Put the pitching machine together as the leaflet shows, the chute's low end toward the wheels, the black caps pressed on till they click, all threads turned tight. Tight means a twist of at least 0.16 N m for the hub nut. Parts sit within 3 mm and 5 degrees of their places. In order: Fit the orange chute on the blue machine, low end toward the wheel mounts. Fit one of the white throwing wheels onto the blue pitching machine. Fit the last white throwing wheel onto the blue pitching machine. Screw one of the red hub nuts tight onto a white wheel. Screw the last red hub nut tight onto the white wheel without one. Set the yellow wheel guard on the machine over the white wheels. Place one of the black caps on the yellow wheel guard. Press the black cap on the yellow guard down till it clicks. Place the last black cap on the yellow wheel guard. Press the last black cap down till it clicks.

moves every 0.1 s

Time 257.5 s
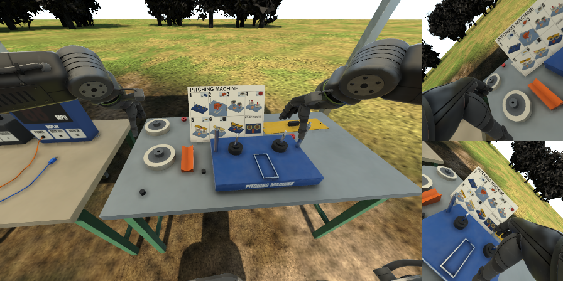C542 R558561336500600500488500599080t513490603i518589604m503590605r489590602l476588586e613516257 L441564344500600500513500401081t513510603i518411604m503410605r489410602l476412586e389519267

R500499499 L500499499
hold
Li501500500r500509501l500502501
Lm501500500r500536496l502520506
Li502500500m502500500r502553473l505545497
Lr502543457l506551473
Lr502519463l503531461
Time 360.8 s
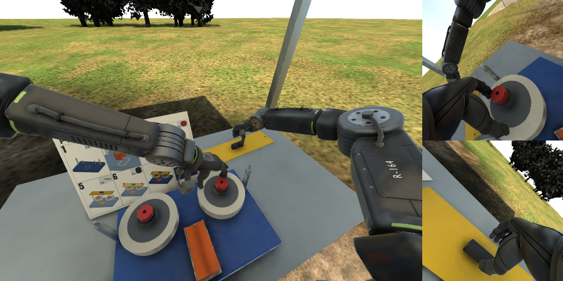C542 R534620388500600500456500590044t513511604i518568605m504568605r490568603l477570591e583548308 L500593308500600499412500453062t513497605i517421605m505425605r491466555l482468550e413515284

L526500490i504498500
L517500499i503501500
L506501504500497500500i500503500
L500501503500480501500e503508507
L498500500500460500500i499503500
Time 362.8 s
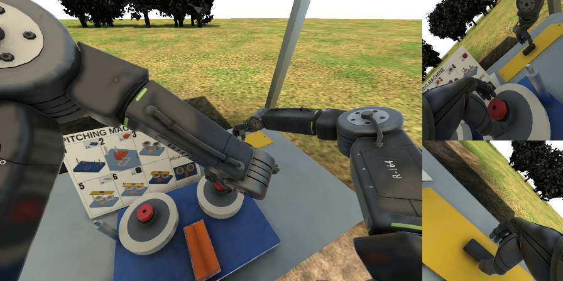C542 R534620389500600500456500590044t513511604i518568605m504568605r490568603l477570591e582548309 L506593309500600500545500411050t513493604i520431605m505429605r491466555l482468550e452510289

Lt500494500i500505500m500505500
Lt500495500i500505500m500505500
L499499499t500496500i500504500m500505500
Lt500496500i500504500m500505500
Lt500496500i500504500m500505500
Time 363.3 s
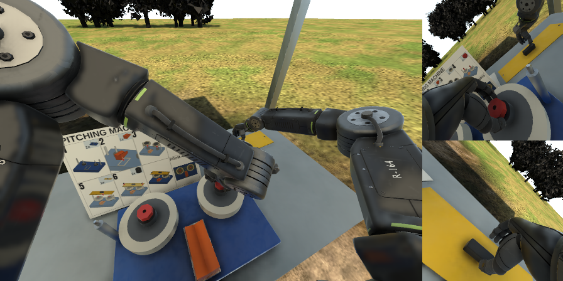C542 R534620389500600500456500590044t513511604i518568605m504568605r490568603l477570591e582548309 L506593309500600500545500411036t513486604i520438605m505437605r491466555l482468550e452510289

Lt500496500i500504500m500505500
Lt500500501i500504500m500505500
Li500499500m500501500
Lt501489498i499504499m500504498r500500499
Lt502477494i499509498m500509497r500500498l501499498
L499500499500502500500t503470490i499514496m500514495r500500497
L499500499500520500500t503473491e481505504
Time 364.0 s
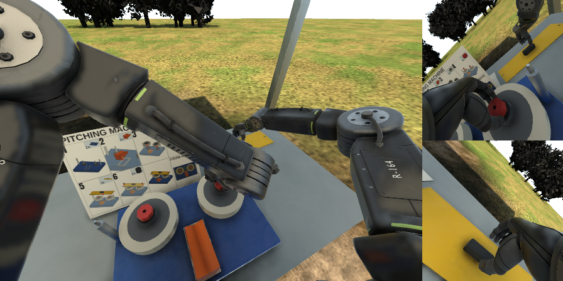C542 R534620389500600500456500590044t513511604i518568605m504568605r490568603l477570591e582548309 L505593309500600500545500411029t512482604i520440605m505440605r491466553l482467548e452510290

L499499500499542500500t503472491i498516496m499516495r500500498l500500498
L499499500499558500500r500500498
L499499499500564499500t503471490r500500498l500500498
L499500498500566499500e440513498
L499500498500565499500m500513495r500500498l501499498
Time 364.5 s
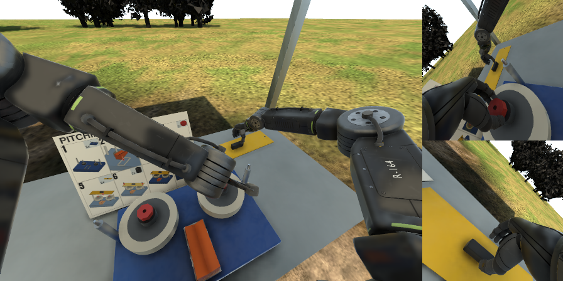C542 R534620389500600500456500590044t513511604i518568605m504568605r490568603l477570591e583548309 L506593309500600499469499405029t513483605i520441605m504442605r491466551l482467546e431514291

L499500498500557499500
L499500498500547499500e472507494
L499500498500539499500r500499498l500499499
L499500498500535500500
L499500499500534500500
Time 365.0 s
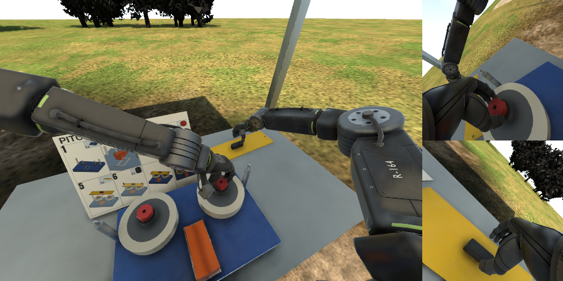C542 R534620389500600500456500590044t513511604i518568605m504568605r490568603l477570591e583548309 L506593309499600500416499446029t513482604i520441605m504442605r492466548l482465544e418516288

L499499499500534499500
L499499499500534499500
L499500499500534499500
L499500499500535500500t501472490r500499499l500500499
L499499498500535500500e499541514
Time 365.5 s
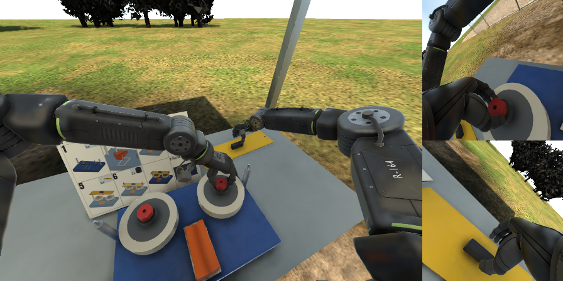C542 R534620389500600500456500590044t513511604i518568605m504568605r490568603l477570591e583548309 L506593309500600500400500499029t513482604i520441605m504442605r492465548l482465543e413531293

L499499499500535500500
L499499499500535499500
L499499499500535499500e516525512
L499500499500535500500
L499499499500535500500e523509510
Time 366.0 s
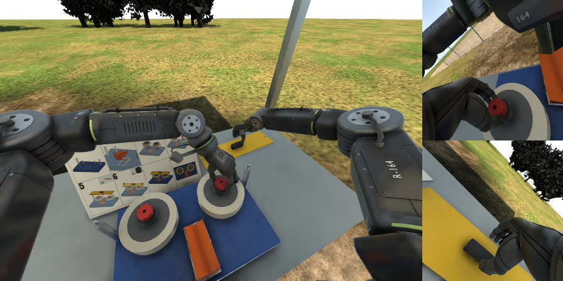C542 R534620389500600500456500590044t513511604i518568605m504568605r490568603l477570591e582548309 L506593309500600500413500550028t513482604i520440605m504441605r492465547l482465542e417544298

L499499498500534500500t499472490m501514494r500499500
L499499498500534500500e527498508
L499499498501534500500e530491507
L498499498501528500500e527487505
L498499498501521500500t496472491i499517495e521489503
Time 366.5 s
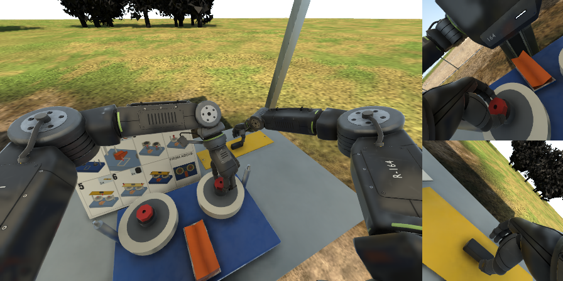C542 R534620388500600500456500590044t513511604i518568605m504568605r490568603l477570591e582548309 L506593309500600499444501583028t516482604i519440605m504442605r492464547l482465542e428543301

L498499498500515500500e516489501
L498499498500495500500t493472490e497503500
Le492508500
Lt491472490m501512495
hold
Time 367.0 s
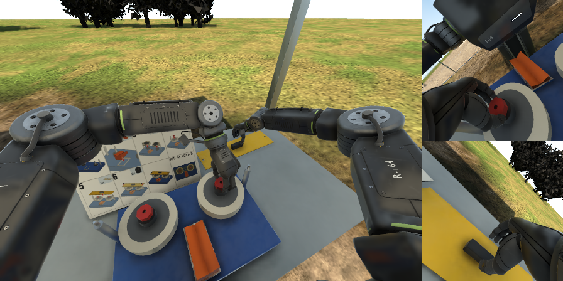C542 R534620388500600500456500590044t513511604i518568605m504568605r490568603l477570591e582548309 L506593309501600499448501585028t515482604i520440605m504442605r492464547l482465542e429543301

hold
R498506498t500505500i500495500m500495500r500495500l500494500 L498500498t495484496i499509498m501507498
R497513498t500511500i500489500m500489500r500489500l500488500 Lt499498500i500501500m500501500
R497521498t500512500i500488500m500488500r499488500l500487500 L498501498t500501500i500499500m500499500
R498523498t500511500i500488500m500488500r500487500l500488500 Lt500501500i500498500m500498500
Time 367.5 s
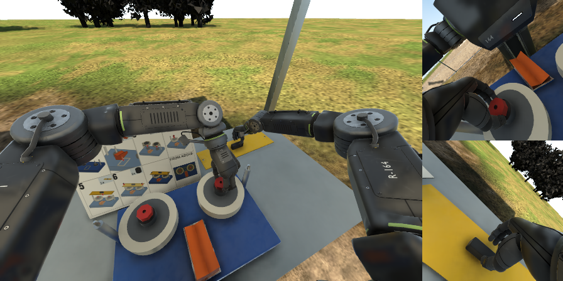C542 R534624388500600500456500590026t513520604i518558605m504558605r490559603l477559591e581550309 L506593309501600499448501585031t515484605i520439606m504441605r492464547l482465542e428543301

R499520499t500509500i500494500m500495500r500494500l500495500 Lt500501500i500498500m500498500
R499515499t500498500i500499500m500499500l500496500 L498499499t500502500i500497500m500497500
R499509498t501513495i499493497m500497498r500497499l500497500 L497492498500499500500t499507500i500493500m500492500r500500501l500501501
Rt503528489i499486495m500493497r500495498 L495482497500497500500t499508500i500493500m501489500r500502505l500502504
Rt505537481i499481492m500491496r500494498 L487466494500491500500t498505500m501493500r500501504l500501503e481481491
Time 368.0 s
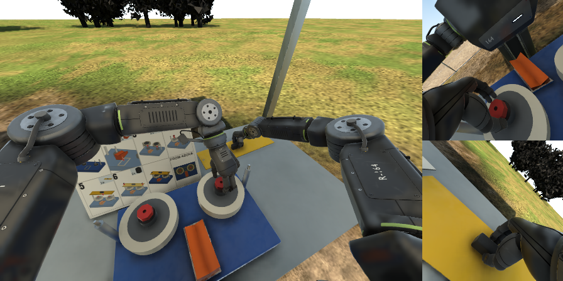C542 R534630389500600500456500590017t512523604i517553605m504553605r489553603l476553592e580554310 L505591308500600499447501585045t514490605i520432606m504432606r492465549l482466544e428542301

L479453491501485500500m501498500r500503504l501501505e470472485
Rt505536481i500481492m500490496l501497499 L472445488501480500500t499499500r500502503e459467477
Ri500480492 L469443486500478500500l501500503e458468473
L470446486499479500500r500500502e461472471
Rl501498500 L473452488499481500500l500500501
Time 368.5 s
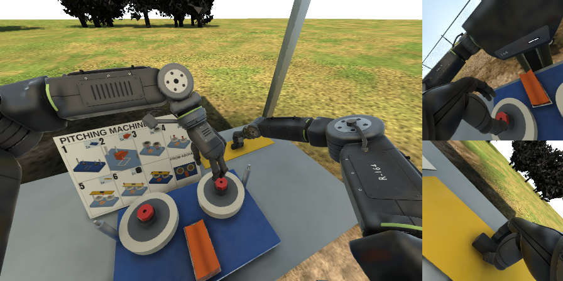C542 R534630389500600500456500590016t512525604i513553605m502553605r489553602l476552591e580554310 L494569304501600501426500567048t513491605i520430606m505430606r492467554l482467549e412529292

L479464491499486501500
R500499499 L486475493499490501500r500499501
R500493499 L493487496
R500483499 L497495498500498500500
R500464499e504479497
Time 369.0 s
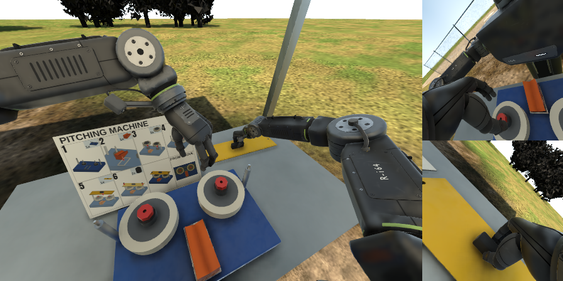C542 R534628388500600500456500590015t514526604i513554605m502553605r489551602l477551592e581553310 L488558302500600500417500556048t513491605i520430606m505430606r492466555l482467550e405524285

R500447498t502534482i504477490l500498500 L500499498
R501436495500501500500t499532483i504475489
R501430493500502500500
R502429489500503500500t497532484l500498500e512467487
R503430485500504500500t497532484i499477491m501490496e512466485
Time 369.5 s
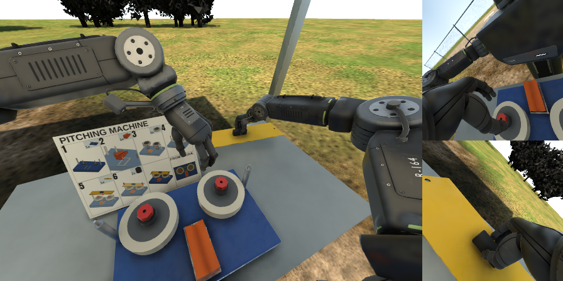C542 R534603387500600500458500591015t516526604i518555606m503553605r489551602l477549592e586540306 L488558302500600500417500556048t513491605i520430606m505430606r492466555l482467550e405524285

R505433478499505501500t497531484i499478491l501499500e515467481
R507436471499507501500t497531485i498480492e518469477
R510442462499510502500t497531486i499482493m501492497e523472472
R512448456499512501500t498530486i502480492r501497499e525476469
R513455455499512502500t497529486e524481469
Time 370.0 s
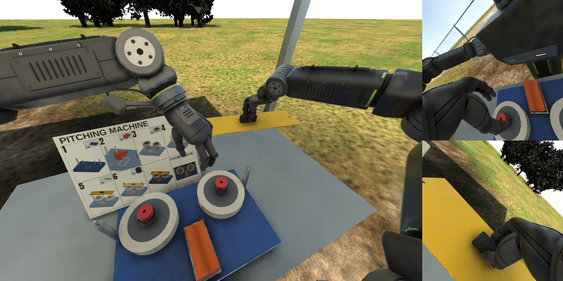C542 R538577374498600500469500595016t514524604i517553605m503553605r489551602l477550592e595526294 L488558302500600500417500556048t513491605i520430606m505430606r492466555l482467550e405524285

R511461459499511501500t497529487i500483493
R508471468499508501500t497529487i499484494m500493497r500497499l500498499
R505481478499506501500t497529487i499485494
R503489488l500497499
Rt498528488i499486495 L499500499
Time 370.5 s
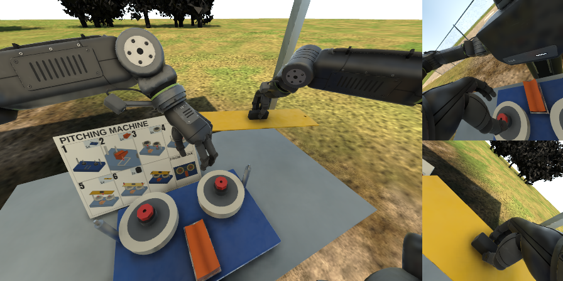C542 R541566362496600500481500598016t513524604i519553605m503552605r489552602l477551592e602523285 L488558302500600500417500556048t513491605i520430606m505430606r492466555l482467550e405524286

hold
Rt498529487
hold
hold
Rt499530486i498485494 B495503503
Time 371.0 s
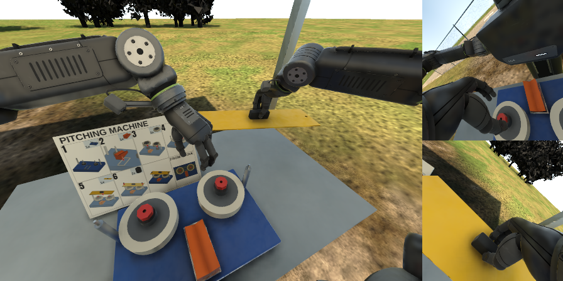C542 R541565361496600499481500598016t513524604i519553605m503552605r489552602l477551592e602522285 L488558302500600500417500556048t513491605i520430606m505430606r492466555l482467550e405524285

B485509509
B474516516
R496495493501500499500t499531486i499483494 B464521522
B456525527
B449529530
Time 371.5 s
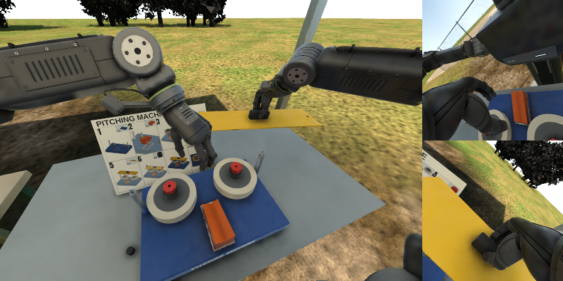C542 R541565360496600499481500598016t513524604i518553606m503553605r489552602l477550592e602522284 L488558301500600500417500556048t513491605i520430606m505430606r492466555l482467550e404524284

B445532533
Rt498530487 B443533535
B443532535
Rt498528488i499485494 B445531533
B450528530
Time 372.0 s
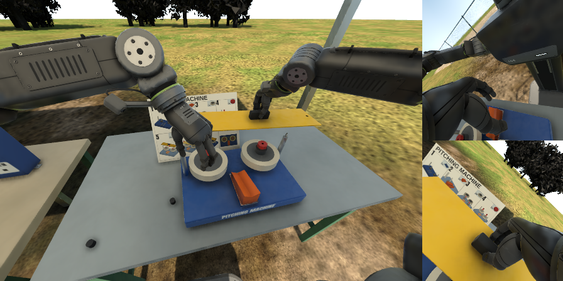C542 R542565361496600499481500598016t512524604i517553605m503552605r489552602l477550592e605522287 L489558302500600500417500556048t513491605i520430606m505430606r492466555l482467550e407524290

B457525526
B465520521
Rt499530487i500484494 B474515516
B485509510
hold
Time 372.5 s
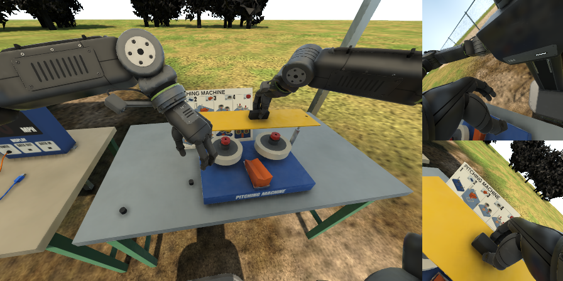C542 R542565362496600499481500598016t512524604i517553605m503552605r489552602l477550592e603523287 L489558303500600500417500556048t513491605i520430606m505430606r492466555l482467550e406524287

hold
hold
hold
hold
hold
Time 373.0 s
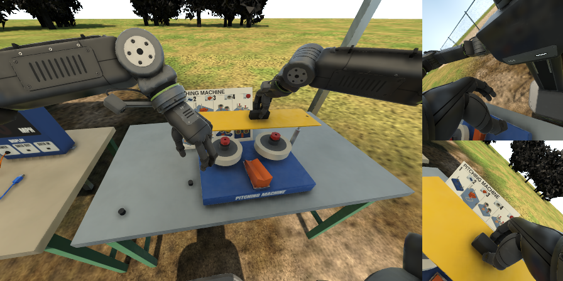C542 R541565361496600499481500598016t512524604i517553605m503552605r489552602l477550592e602522285 L488558302500600500417500556048t513491605i520430606m505430606r492466555l482467550e405524286

hold
R499499500
hold
hold
hold
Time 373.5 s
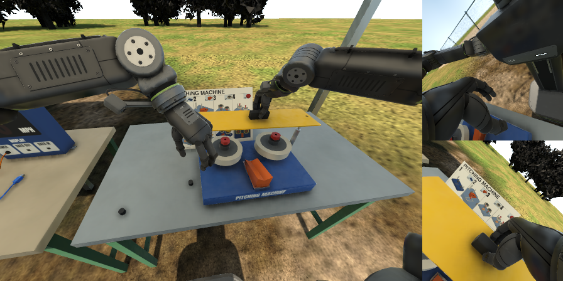C542 R541565361496600499481500598016t512524604i517553605m503552605r489552602l477550592e602522285 L488558302500600500417500556048t513491605i520430606m505430606r492466555l482467550e405524285

R497507497
R496516497
R495521497
R496518497e502513506
R497511497500499500500
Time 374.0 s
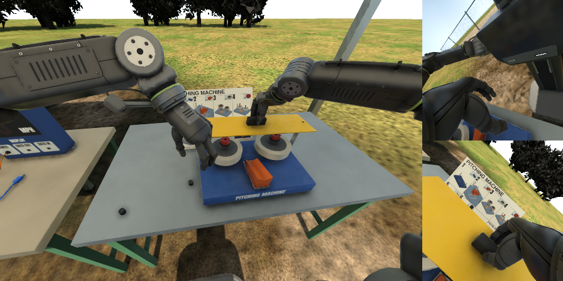C542 R540573361496600499481500598016t512524604i517553605m503552605r489552602l477550592e602525286 L488558302500600500417500556048t513491605i520430606m505430606r492466555l482467550e405524285

hold
hold
hold
Rr500498500
hold
hold
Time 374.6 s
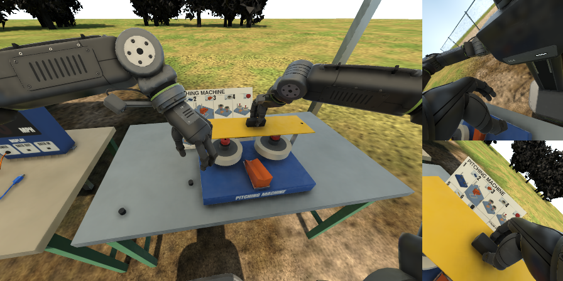C542 R540573361496600499480500598016t512524604i517553605m503552605r489552603l477550592e603527287 L488558302500600500417500556048t513491605i520430606m505430606r492466555l482467550e405524285

R498499499
R497501499501500498500r501497499
R497503499501501497500
R497504499501501497500
R497504499
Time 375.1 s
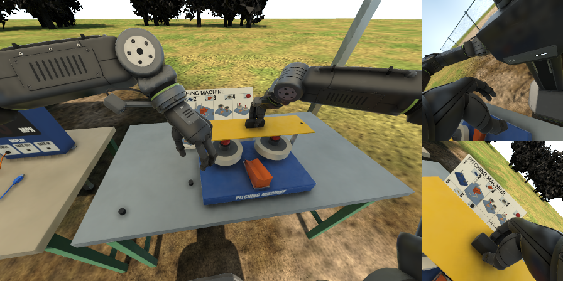C542 R539575361499600500481500598016t512524604i517553605m503552605r490552603l477550592e602526288 L488558302500600500417500556048t513491605i520430606m505430606r492466555l482467550e405524285

R498505499500500498500
R499505499
R499505499
R499504498
R499505498
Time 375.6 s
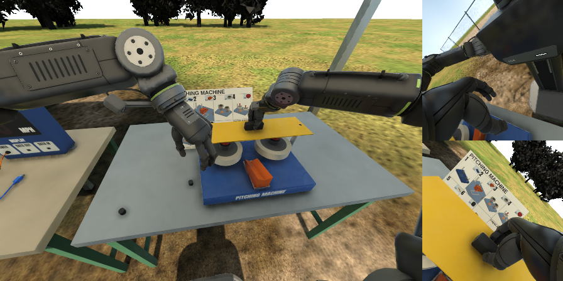C542 R539578361500600500481500598016t512524604i517553605m503552605r490552603l477550592e601527289 L488558302500600500417500556048t513491605i520430606m505430606r492466555l482467550e405524285

R499505498
R499505499
R500505499
R500505499
R500504498
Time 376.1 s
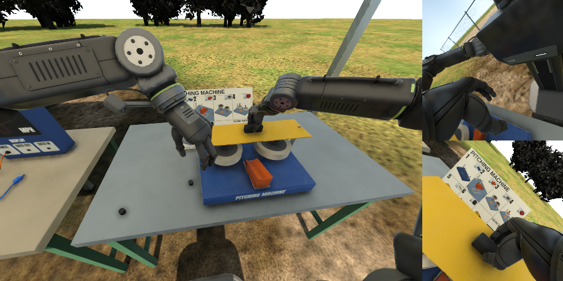C542 R539581361500600500481500598016t512524604i517553605m503552605r490552603l477550592e601528289 L488558302500600500417500556048t513491605i520430606m505430606r492466555l482467550e405524285

R499503498
hold
R499500499
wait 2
Rt499528488i500485494m501494498r500497499l500497499 Lm500501500
R499500499t499514496i500493498m500497499r500499500l500498500 L499499500500498500500t500497500i500501500m500502500
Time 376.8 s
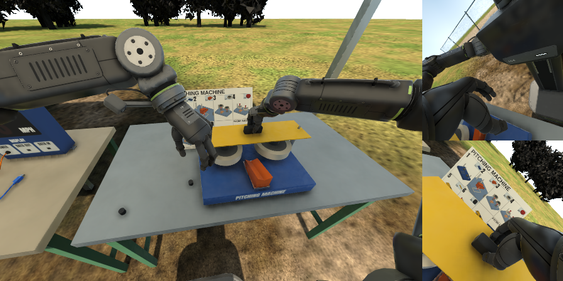C542 R539582361500600500481500598016t512524604i518553605m504553605r490552603l477550592e601529290 L488558302500600500417500556048t513491605i520430606m505431606r492466555l482467550e405524285

Rt500499500i499500500m499500500r500501500l500501500 L498499502500495500500t500490499i500505500m500505499r500500499l500500499
Ri499501500m500501500 L496504505500489500500t500497500i500502500m500502500r499500500l500500501
Rt500499500i500502500m500502500r500502500l500502500 L495511509500483500500t500503500i500499500m500499500r500500501l500500501
R500500498t500499500i500502500m500503500r500503500l500503500 L494518511500479500500i500498500r500500501
R500499499t499498500i500503500m500504500r500504500l500504500 L494521512500478500500e487502491
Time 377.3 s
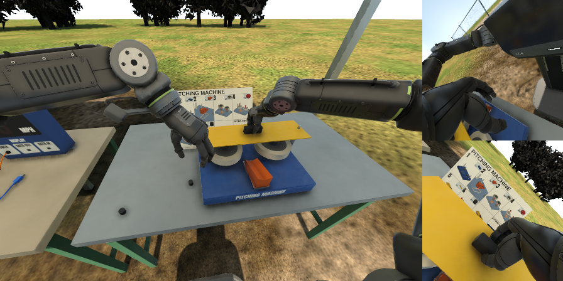C542 R539582361500600500481500598022t513521605i517555606m503555605r490555603l477553592e601529290 L487562306500600499407500537045t513489605i520432606m505432605r492466556l482467550e402525284

R500493499t500493500i500508500m500508500r500509500l500511500 L494522512501477500500t500501500e489500491
R499485498t500489500i500513500m500513500r500513500l500514500 L494523512501477500500e490499491
R497474493l500512500 L494523512501477500500e491500492
R495465488r500507499l500508499 L494524512500477500500e493499493
R492460480t500498500 L494524513500477500500e495497494
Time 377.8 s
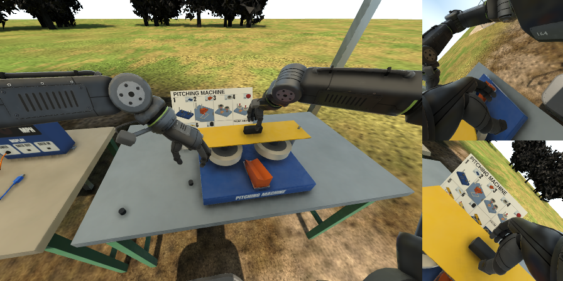C542 R538573359500600500481500598046t513510605i517568606m503569605r490569602l477569592e602526288 L485573312500600499400500502046t513490605i520432606m505432605r492466556l482467550e397525280

R489460474 L494525512500477500500e496496494
R488464472l500501500 L494524513501477500500e499494495
R488470474 L495524512501477500500e502491496
R491477480 L495525512501477500500e505488497
R494485486 L495525513501477500500e510484499
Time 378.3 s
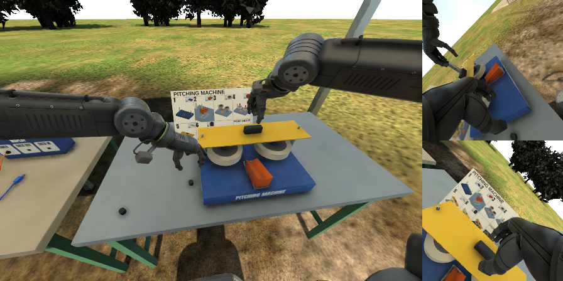C542 R533560349500600500481500598047t513509605i517569606m503569605r489569602l477571592e602520284 L483584318500600500405500468046t513490605i520432606m505432605r492466556l482467550e397521278

R497492492 L494525513500477500500e512484500
L494525513500477500500e512490504
L494526512500477500500e509499507
L495526512501477500500e504511511
L495527512501476500500e501520514
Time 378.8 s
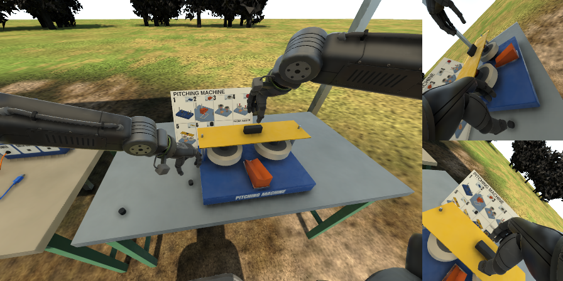C542 R533558348500600500481500598047t513509605i517569606m503569605r489569602l477571592e601519284 L480596324500600499422500437046t513490605i520432606m505432605r492466556l482467550e401519280

L495527513501476500500e501524516
L495528513501476500500
L494529513501477500500
L494530513501477500500
L495531513500477500500
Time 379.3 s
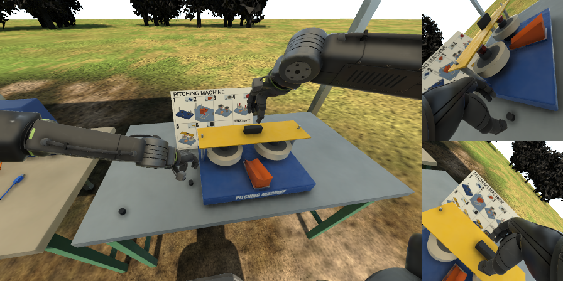C542 R533559348500600500481500598047t513509605i517569606m503569605r489569602l477571592e601519284 L478609330500600500449500414046t513490605i520432606m505432605r492466556l482467550e402530286

L495532512500478500500
L496532510500481500500e511525515
L497527506501487500500e508521511
L498521502501493500500
L499512500
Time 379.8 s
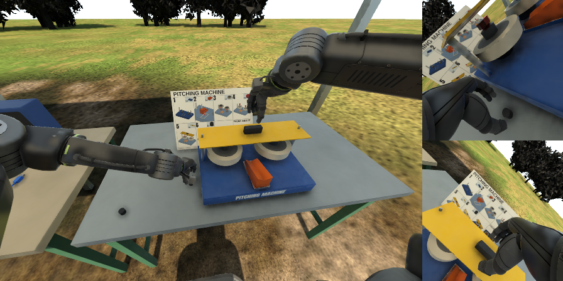C542 R533559348500600500481500598047t513509605i517569606m503569605r489569602l477571592e601519283 L477621334500600500469500405046t513490605i520432606m505432605r492466556l482467550e405540292

hold
hold
hold
L500506500t500497500i500503500m500503500
L500513500t500495500i500505500m500505500
L500519500m500505500
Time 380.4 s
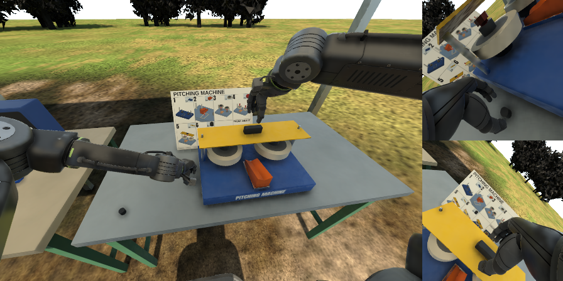C542 R533559348500600500481500598047t513509605i517569606m503569605r489569602l477571592e601519284 L477624334500600500469500405041t513488605i520434606m505434605r492466556l482467550e405543293

L499521499500499500500t500495500i500506500m500505500
L499518499t500495500i500506500m500505500
L499514499i500506500m500505500
Lt500495500i500506500m500505500
L500503499t500495500i500506500m500505500
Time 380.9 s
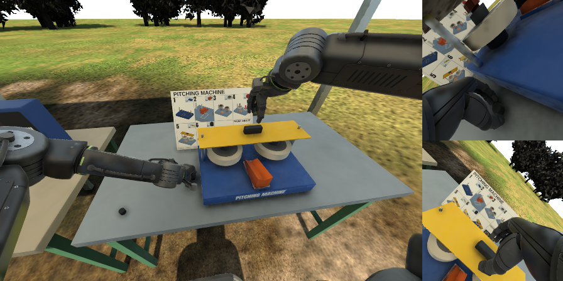C542 R533559348500600500481500598047t513509605i517569606m503569605r489569602l477571592e602519283 L477631334500600500470500405026t513481605i520443606m505442605r492466556l482467550e406549294

Lt500495500i500506500m500505500
Lt500495500i500506500m500505500
Lt500495500i500506500m500505500
Lt500499500i500502500m500505500
Li500501499m500506500
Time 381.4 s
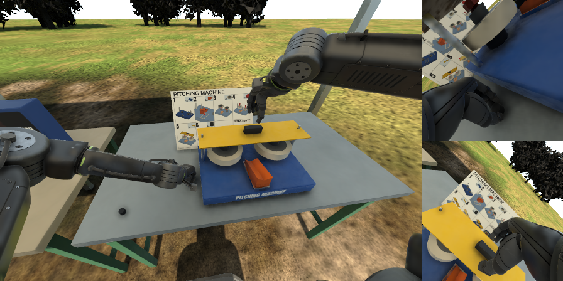C542 R533559348500600500481500598047t513509605i517569606m503569605r489569602l477571592e601519284 L477631334500600500470500405015t513477605i520449606m505449606r492466556l482467550e406549294

L500498499t500494498i500505498m500501499
L500492499t501487497i499507498m500502498r500500498l500500498
L500482499t501485496i499507498m500502498e502484499
L499466499t501487497m500504498r500500497l501500498
L500451499i498508498l501499498
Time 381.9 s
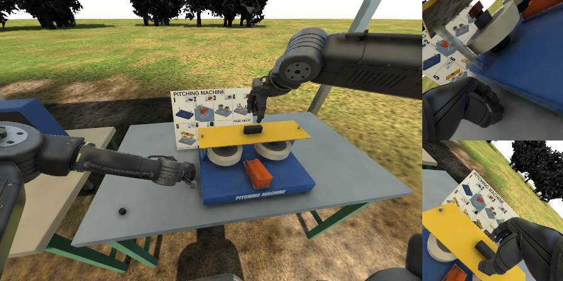C542 R533559348500600500481500598047t513509605i517569606m503569605r489569602l477571592e602519283 L477626334500600500470500405013t512475605i521450606m505450605r492466554l482467548e406545293

L499440499t502488497m500505498r500500498
L500435499t502486496i498509497r500500498l500500498e496455484
L500433499t502485496m499506498r500500498l500500498e498455482
L500432499t503484495i498510496m499506497r500500498e499457480
L501433501i498509497r500500498l500500498
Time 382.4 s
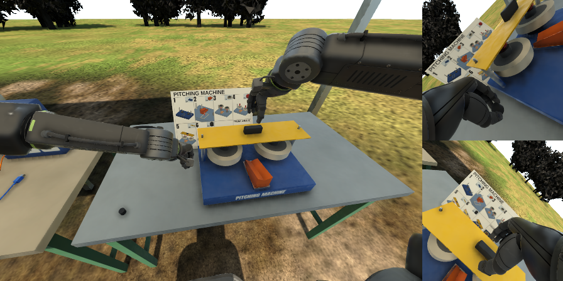C542 R533559348500600500481500598047t513509605i517569606m503569605r489569602l477571592e601519284 L477598334500600500470500405012t512475605i520450606m505450605r492466550l482466546e404526286

L503433503r500500498
L506435509m500505498r500499498l500500498
L510437515e513477493
L516443524e522481502
L522452532500501500500e530488511
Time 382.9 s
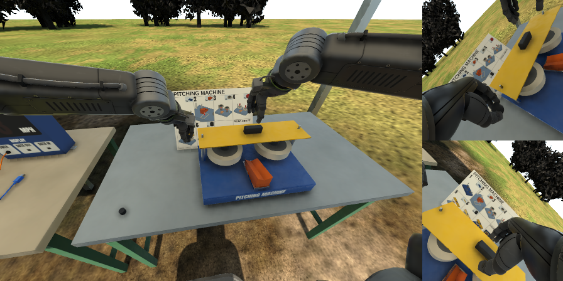C542 R533559348500600500481500598047t513509605i517569606m503569605r489569602l477571592e602519284 L479573338500600500470500405012t513475605i520450606m505450605r492466548l482466543e407514281

L526474539i498510496r499499499l500499500e536499521
L527498540e536509525
L519523530e527515523
L511537517e515517518
L503537506e505515511
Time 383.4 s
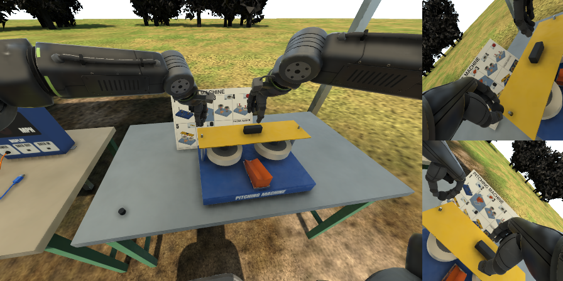C542 R533559348500600500481500598047t513509605i517569606m503569605r489569602l477571592e601519283 L489568353500600499469499405012t513475605i520450606m505450605r491465547l482465543e420517289

L500527500
L499515498
hold
hold
hold
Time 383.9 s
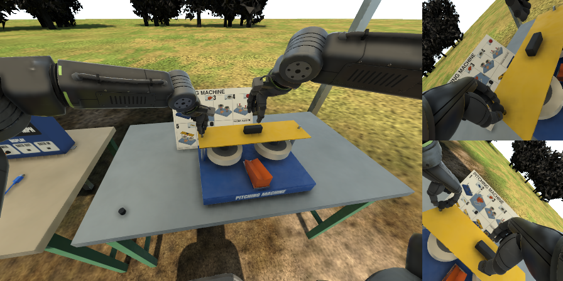C542 R533558348500600500481500598047t513509605i517569606m503569605r489569602l477571592e601519283 L490577354500600500469500405012t513475605i520450606m505450605r491465547l482465543e420519291

hold
hold
L499499499
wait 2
L499500499499500499500
L498503500498500498500
L498505501497499497500
L498506501497499497500
